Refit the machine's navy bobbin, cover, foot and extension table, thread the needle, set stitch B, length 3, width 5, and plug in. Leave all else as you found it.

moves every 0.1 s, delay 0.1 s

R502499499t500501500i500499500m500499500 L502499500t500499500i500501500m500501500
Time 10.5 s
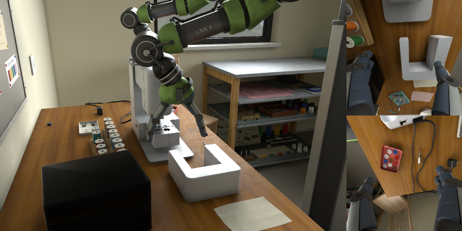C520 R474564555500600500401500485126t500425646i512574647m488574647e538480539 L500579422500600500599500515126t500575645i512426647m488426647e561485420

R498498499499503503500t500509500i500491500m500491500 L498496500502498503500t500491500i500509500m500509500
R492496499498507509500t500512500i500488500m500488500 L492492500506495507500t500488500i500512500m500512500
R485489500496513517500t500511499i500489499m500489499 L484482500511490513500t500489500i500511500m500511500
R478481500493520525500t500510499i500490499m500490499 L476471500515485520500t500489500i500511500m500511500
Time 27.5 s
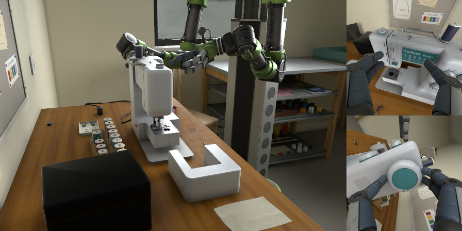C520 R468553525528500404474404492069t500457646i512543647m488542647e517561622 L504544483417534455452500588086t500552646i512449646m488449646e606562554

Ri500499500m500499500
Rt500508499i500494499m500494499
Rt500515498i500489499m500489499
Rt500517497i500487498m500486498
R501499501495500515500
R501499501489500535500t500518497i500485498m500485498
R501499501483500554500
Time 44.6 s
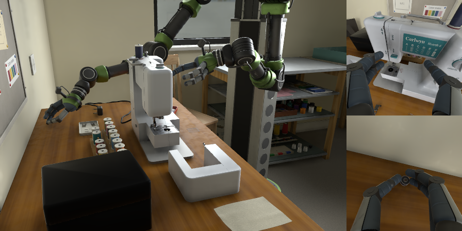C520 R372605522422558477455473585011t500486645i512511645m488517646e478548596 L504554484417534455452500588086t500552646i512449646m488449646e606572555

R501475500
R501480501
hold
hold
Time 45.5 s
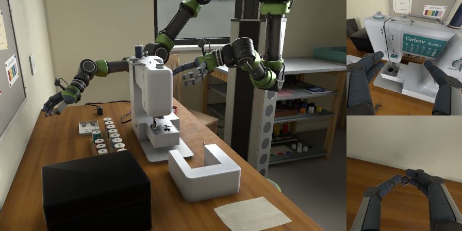C520 R372597522422558476454473585011t500486645i512511645m488517646e480550597 L504554483417534455452500588086t500552646i512449646m488449646e606572555

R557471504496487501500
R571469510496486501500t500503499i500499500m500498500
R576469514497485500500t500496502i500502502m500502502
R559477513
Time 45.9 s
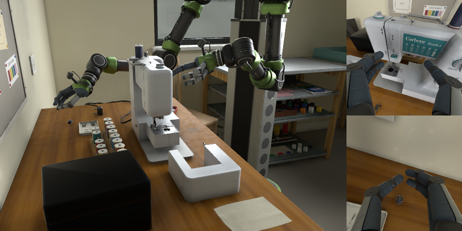C520 R384591522424556467446475581004t500489644i512511645m488511645e491559604 L504554483417534455452500588086t500552646i512449646m488449646e606572555

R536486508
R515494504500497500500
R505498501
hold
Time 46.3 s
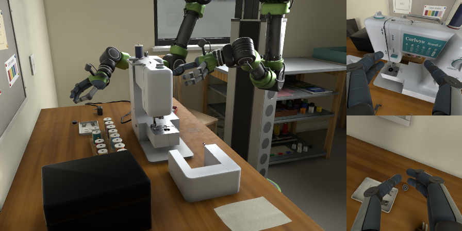C520 R402584525428555458438477575010t500486646i512513647m488513647e501565610 L504554484417534455452500588086t500552646i512449646m488449646e606572555

hold
R500504501500506500500t500499500i500502500m500501500
R500509500501514500500t500490500i500510500m500510500
R499517500502523500500t500490500i500510500
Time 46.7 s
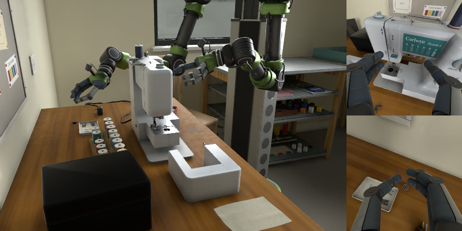C520 R402584525429555457437477574011t500486646i512513647m488513647e501565610 L504554483417534455452500588086t500552646i512449646m488449646e606572555

R498522499502531499500i500508500m500508500
R498525499502535499500
R498525499502536500500
R498523499502533501500
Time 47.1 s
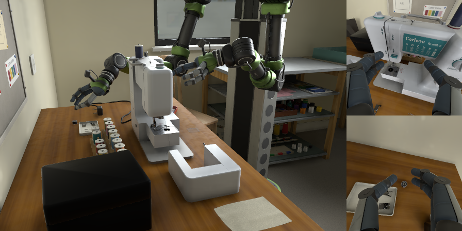C520 R401591526420557481461475589030t500476646i512523647m488523647e504565607 L504554484417534455452500588086t500552646i512449646m488449646e606572555

R498520499501530501500
R498516499501524501500
R499511499500519500500
R500507500500512500500
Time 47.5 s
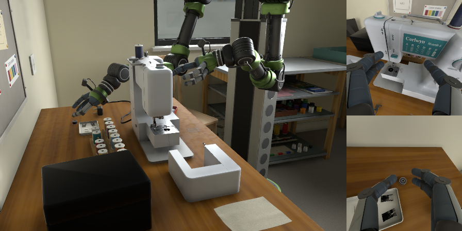C520 R400598526419557510493473596031t500475646i512524647m488523647e503563601 L504554483417534455452500588086t500552646i512449646m488449646e606572555

hold
hold
hold
hold
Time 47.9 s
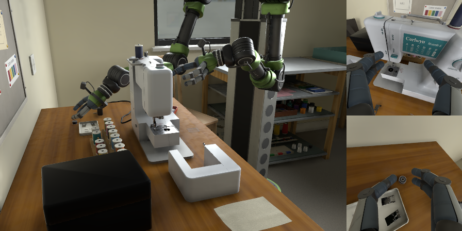C520 R400600526420557518503473596031t500475646i512524647m488523647e502561598 L504554483417534455452500588086t500552646i512449646m488449646e606572555

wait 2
R497504500502502500500
R495510500503504499500t500501500i500499500m500499500
R493514499504504499500t500505499i500496499m500497499
R493516500503504499500t500501500i500499500m500499500
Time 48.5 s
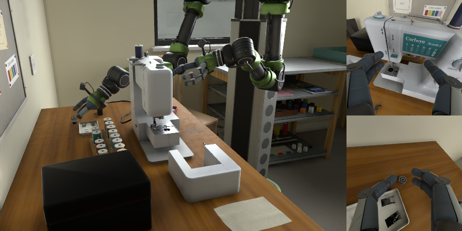C520 R399601526420557520504472596031t500475646i512524647m488523647e501561596 L504554483417534455452500588086t500552646i512449646m488449646e606572555

R494515500502503499500i500499500m500499500
R495514502t500499500
hold
R499505502
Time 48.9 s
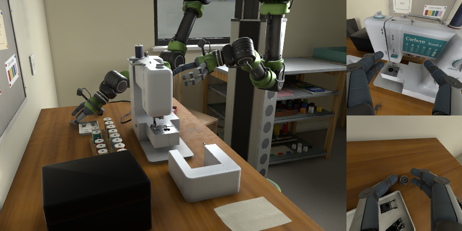C520 R397606526422557525508469595028t500477646i512522647m488522646e498558593 L504554483417534455452500588086t500552646i512449646m488449646e606572555

hold
hold
hold
Rt500503500i500496500m500496500
Rt500507500i500492500m500492500
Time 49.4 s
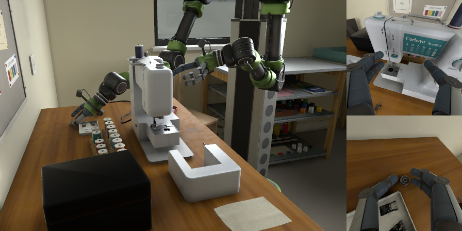C520 R396607526422557525508469595026t500478645i512522647m488522646e498558593 L504554483417534455452500588086t500552646i512449646m488449646e606572555

R501501501501500500500t500503499i500497499m500498499
Rt500506498i500495498m500495498
Rt500507498i500495498m500495498
Rt500504500i500497500m500496500
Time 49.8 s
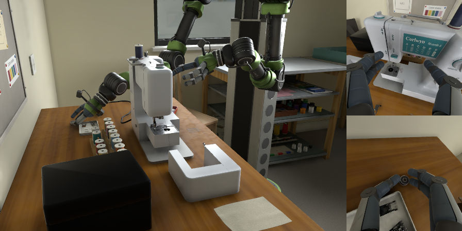C520 R396608526422557526508468595015t500484644i512515645m488517646e498558593 L504554483417534455452500588086t500552646i512449646m488449646e606572555

R500499501t500500501i500500501m500498500
Rm500497500
Rt500501500m500496499
Ri500499500
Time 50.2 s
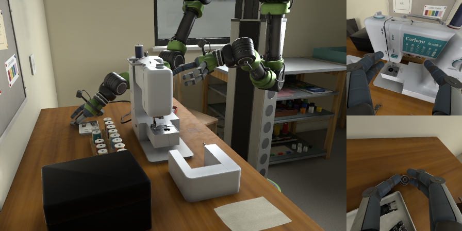C520 R396608526422557526508468594014t500484645i512514646m488517647e498558593 L504554483417534455452500588086t500552646i512449646m488449646e606572555

hold
hold
R501495501t500502499
R500490501m500496499
R500484501
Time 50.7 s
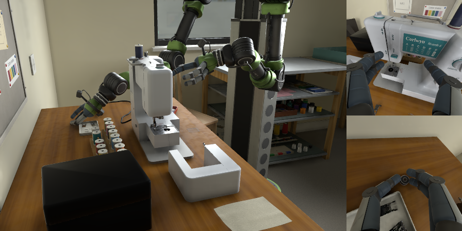C520 R396608526422557526508468594014t500484645i512513646m488517646e498558593 L504554483417534455452500588086t500552646i512449646m488449646e606572555

R500480500
R501477501
R501476500
R501481501
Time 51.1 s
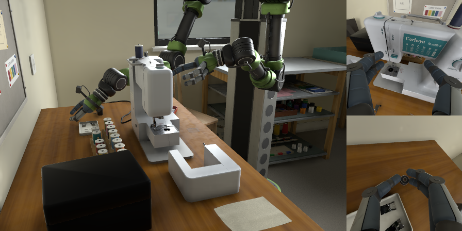C520 R396602526422557526508468595013t500484645i512513646m488517646e498558593 L504554483417534455452500588086t500552646i512449646m488449646e606572555

hold
hold
hold
hold
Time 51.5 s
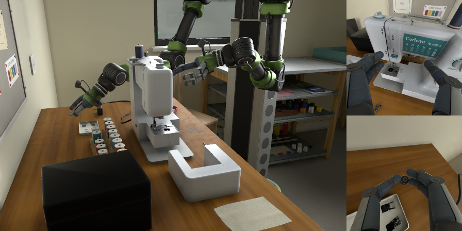C520 R396598526422557526508468595013t500484645i512513646m488517646e498558593 L504554483417534455452500588086t500552646i512449646m488449646e606572555

R501492508501497499500
R505485517502493498500
R516476530503485496500
R530471538503477493500
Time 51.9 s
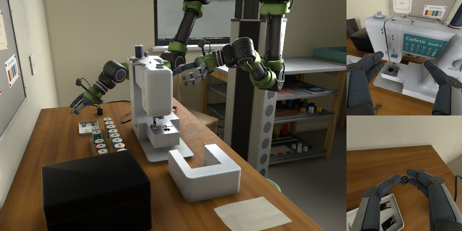C520 R397596528422558523504467594013t500484645i512513646m488517646e499559595 L504554483417534455452500588086t500552646i512449646m488449646e606572555

R548468539503469492500
R563467535501464492500t500503500i500499500m500495499
R573467528499461494500t500504499
R577466522498460496500t500505498i500498499m500494498
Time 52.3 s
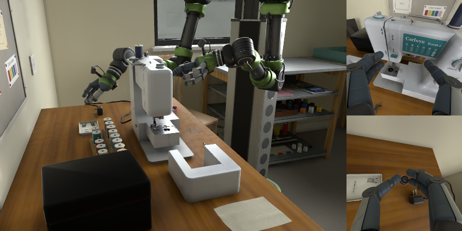C520 R411587539423564500472466590013t500484645i512513646m488516647e508567610 L504554484417534455452500588086t500552646i512449646m488449646e606572555

R578464518496461499500t500505498i500498499
R578463515495462501500t500505498i500498499m500493497
R574462514495465503500
R569463512495468505500m500492498
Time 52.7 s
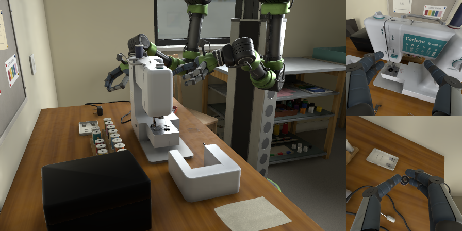C520 R435576544431564467437470572011t500485644i512511645m488517646e521572623 L504554483417534455452500588086t500552646i512449646m488449646e606572555

R557467510495474505500i500499500m500492498
R544474508495480504500
R527483505497487503500
R514491503
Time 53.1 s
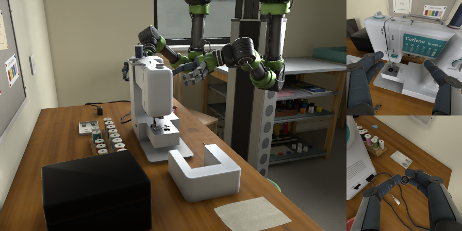C520 R451567546439559447423469555011t500485644i512510645m488517647e530573630 L504554484417534455452500588086t500552646i512449646m488449646e606572555

Rt500504499
Rt500502500i500502501m500494498
Rt500501500i500503501m500495498
hold
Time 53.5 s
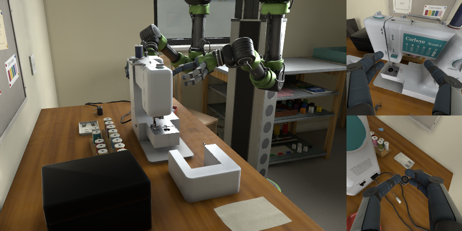C520 R455564546441557443420469551012t500485645i512511645m488516647e531573631 L504554483417534455452500588086t500552646i512449646m488449646e606572554

R501499501
R501496501m500496499e500497500 L501496501e500497500
R501491501e500492500 L501491501e500492500
R501484500e500484500 L501484500e500484500
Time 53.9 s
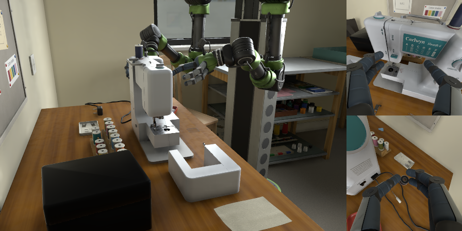C520 R455564546441558443420469551013t500484645i512512646m488516647e531573631 L504553484417534455452500588086t500552646i512449646m488449646e606572555

R501477500e500477500 L501477500e500477500
R501470500e499473499 L500470500e499473499
R501464501e496471497 L500464501e498472497
R501465501e497471497 L500465501e498472497
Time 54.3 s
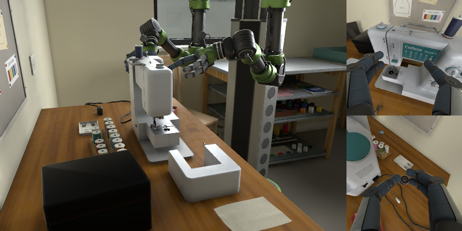C520 R455557546441558443420469551013t500484645i512512646m488516647e531567631 L504546483417534455452500588086t500552646i512449646m488449646e606566554

R500467501e498471498 L501467501e499472498
R500471501e500471500 L501471501e500471500
R500471501e500471500 L501471501e500471500
R501471501e500471500 L501471501e500471500
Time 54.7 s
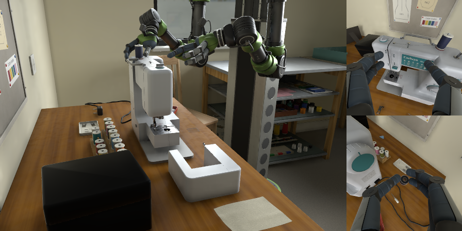C520 R455547546441558443420469551013t500484645i512512646m488516647e530558631 L504536483417534455452500588086t500552646i512449646m488449646e606557554

R501471500e500471500 L501472501e500471500
R501471500e500471500 L501471501e500471500
R501471500e500471500 L501471500e500471500
R501471501e500471500 L501471500e500471500
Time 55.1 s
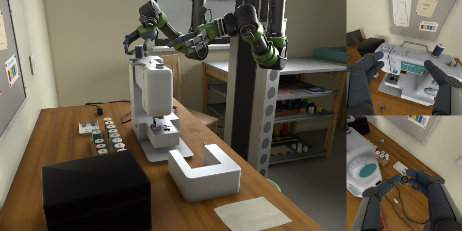C520 R455538546441558443420469551013t500484645i512512646m488516647e531549631 L504527484417534455452500588086t500552646i512449646m488449646e606548554

R501471501e500471500 L501471500e500471500
R501471501e500471500 L501471501e500471500
R501470501e499471500 L501470501e500471500
R501470501e500471500 L501470501e500471500
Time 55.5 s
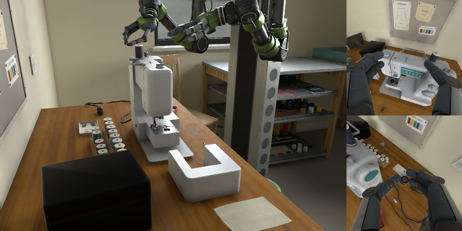C520 R455529546441558443420469551013t500484645i512512646m488516647e531540631 L504518483417534455452500588086t500552646i512449646m488449646e606539554

R501471501e500471500 L501471501e500471500
R500474501e501471501 L501474501e501471501
R500479501e503473502 L501479501e502472503
R501486501e503481502 L501486501e502480502
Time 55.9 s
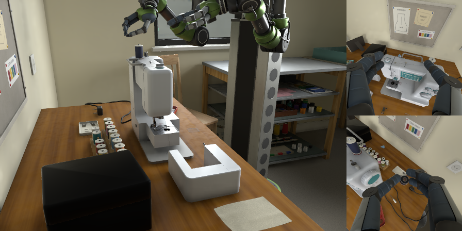C520 R455520546441558443420469551013t500484645i512512646m488516647e531531631 L504510483417534455452500588086t500552646i512449646m488449646e606530554

hold
hold
hold
hold
hold
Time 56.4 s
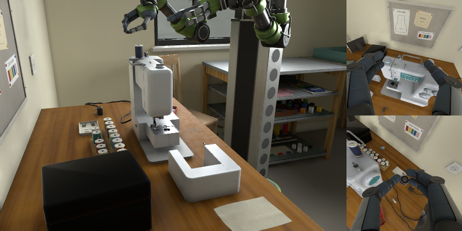C520 R455518546441558443420469551013t500484645i512512646m488516647e532526631 L504508483417534455452500588086t500552646i512449646m488449646e606525555

hold
B500504498
B500510496
R501499499 B500517493
B499523490
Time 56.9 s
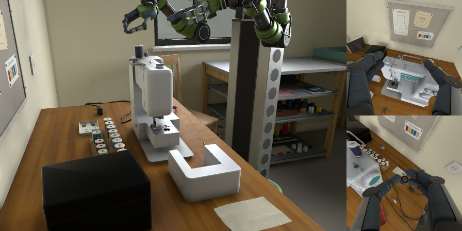C520 R456518546441558443420469551013t500484645i512512646m488516647e533526630 L504507483417534456453501588086t500552646i512449646m488449646e607525553

L503500497 B499530487
B499536485
B500542482
B500547480
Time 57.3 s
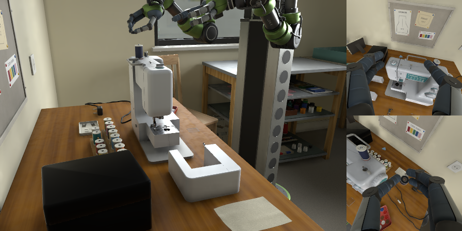C520 R462518540439558446422469555013t500484645i512512646m488516647e541526622 L508507475415534459457500590086t500552646i512449646m488449646e613525543

B500552478
B499556476
B499560474
B500564473
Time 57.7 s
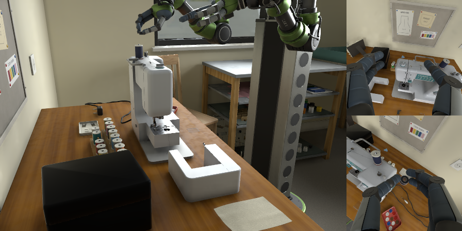C520 R471518530435558450426469560013t500484645i512512646m488516647e555526607 L513507462413534465463500593086t500552646i512449646m488449646e622525523

B500567472
B500568471
B500570470
B500571469
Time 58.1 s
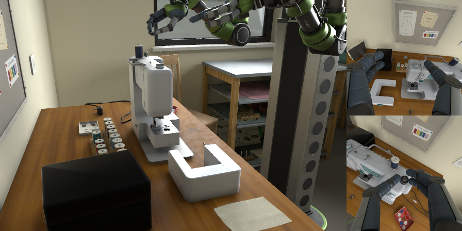C520 R483518516431558456431469566013t500484645i512512646m488516647e572526587 L518507444410534472471500596086t500552646i512449646m488449646e632525497

B500572469
B500571469
B500570470
B499568471
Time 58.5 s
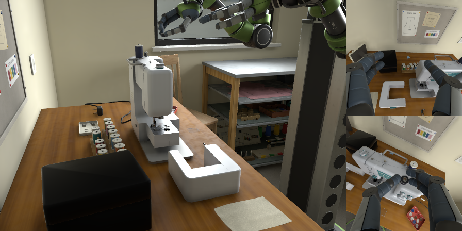C520 R493518500427558462438469572013t500484645i512512646m488516647e589526563 L522507426408534481480500598086t500552646i512449646m488449646e640525468

B499566472
B500564473
B500560474
B500556476
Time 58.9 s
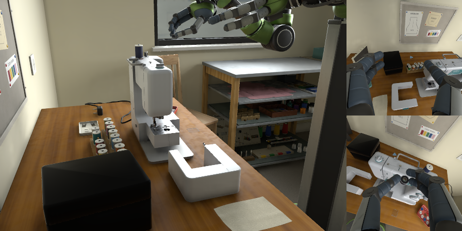C520 R502518485425557468444469577013t500484645i512512646m488516647e602526539 L524507408407534489488500599086t500552646i512449646m488449646e645525441

B499551478
B499547480
B499541482
B500535485
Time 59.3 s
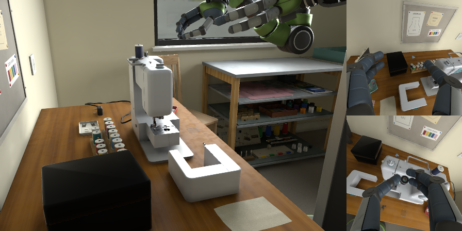C520 R507518473423558473449468580013t500484645i512512646m488516647e612526520 L525508395406534495494500600086t500552646i512449646m488449646e648525419

B500529488
B500523490
B499517493
B500510496
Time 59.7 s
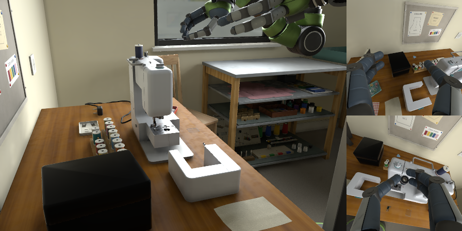C520 R510518466422558476452468582013t500484645i512512646m488516647e616526508 L525508388406534498498500600086t500552646i512449646m488449646e648525406

hold
hold
hold
hold
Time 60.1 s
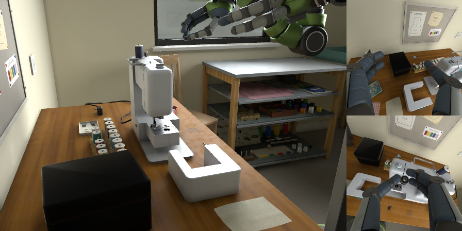C520 R510518465422558476452469582013t500484645i512512646m488516647e617526506 L525507387406534498498500600086t500552646i512449646m488449646e648525403

hold
R502499499
hold
hold
